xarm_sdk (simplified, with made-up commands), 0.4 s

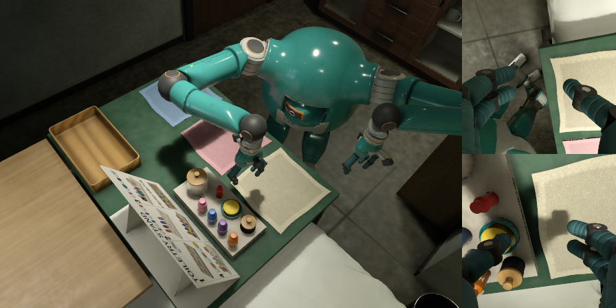R 476 -124 127, 1 0 -100, -79 62 -1, 59, tips 0 -38 146, 12 37 147, -12 38 147. L 353 196 170, -1 0 -100, 73 -69 -1, 50, tips 0 34 146, 12 -32 147, -12 -32 147. Base. Camera 1060 -30 1057, -57 -14 -81, -31 95 5
right.set_servo_cartesian([476.4, -124.0, 127.1, -179.7, 0.4, -128.2])
right.set_gripper_position(396)
right.move_thumb(0.0, -38.4, 145.6)
right.move_index(11.5, 37.0, 146.5)
right.move_middle(-11.5, 37.9, 146.7)
left.set_servo_cartesian([352.6, 196.3, 170.4, -179.7, 0.1, 46.6])
left.set_gripper_position(334)
left.move_thumb(0.0, 34.3, 145.6)
left.move_index(11.5, -32.3, 146.7)
left.move_middle(-11.5, -32.3, 146.7)
base.move(0.0, 0.0, 0.0)

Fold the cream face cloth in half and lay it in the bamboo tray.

right.set_servo_cartesian([444.8, -117.5, 125.4, -179.8, 0.2, -117.1])
right.set_gripper_position(399)
right.move_thumb(0.0, -37.8, 145.6)
right.move_index(11.5, 37.4, 146.6)
right.move_middle(-11.5, 37.6, 146.6)
left.set_servo_cartesian([357.8, 167.1, 155.8, -180.3, 0.2, 59.3])
left.set_gripper_position(335)
left.move_thumb(0.0, 33.8, 145.6)
left.move_index(11.5, -32.8, 146.8)
left.move_middle(-11.5, -32.8, 146.8)
base.move(0.1, 0.0, 0.0)
